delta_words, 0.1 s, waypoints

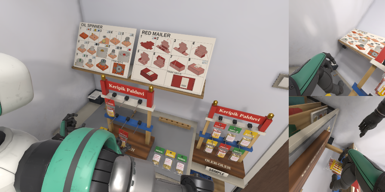R -100 703 531, 41 24 88, -90 -7 43, 31, tips 16 16 108, 16 78 108, 6 45 63, -10 43 56, -22 42 51. L -338 604 593, 63 17 76, 71 28 -65, 40, tips 15 -10 116, 15 -85 116, 6 -44 74, -10 -40 66, -21 -39 59. Base. Camera 841, 2 59 81, 100 -3 0

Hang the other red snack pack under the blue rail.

R left 11 down 6 away 21 tipnear 2 ccw 4 tipright 3 close 15t500506499i501493498m500500500r500500500l501499501 L right 1 close 1t500499500i499500500m500500499r500500500l499500500 B500499500
